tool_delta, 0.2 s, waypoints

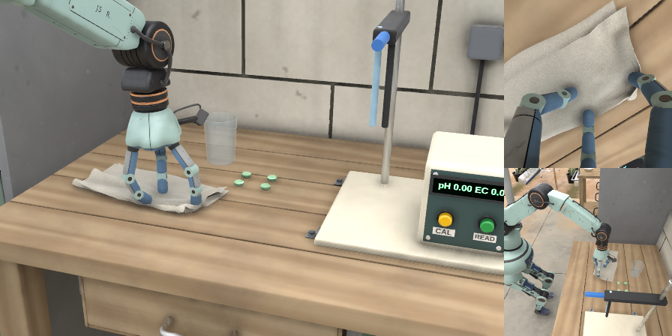R -154 446 977, 6 100 -2, 3 -2 -100, 64, tips 0 -25 146, 60 35 147, -21 13 146. Camera 463, 0 38 92, 100 0 0

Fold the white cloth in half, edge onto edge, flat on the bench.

R500500500500500500507t500500500i510505498m499500500
